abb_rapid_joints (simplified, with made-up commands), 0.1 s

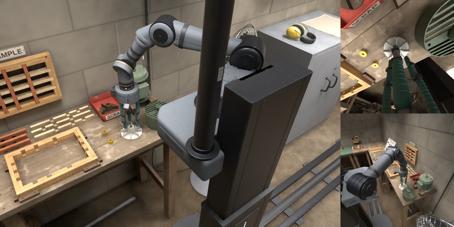R joints 75 -112 74 69 -11 43 15, 465 118 64, 0 0 -100, 19 -98 0, 46. Torso joints 904. Base. Camera -424 538 915, 63 -45 -64, -58 -81 1
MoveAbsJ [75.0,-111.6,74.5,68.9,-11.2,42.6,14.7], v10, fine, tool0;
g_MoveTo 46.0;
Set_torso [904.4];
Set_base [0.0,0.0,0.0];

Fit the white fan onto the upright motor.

MoveAbsJ [74.0,-110.9,77.5,67.5,-10.7,40.4,15.6], v150, fine, tool0;
g_MoveTo 40.4;
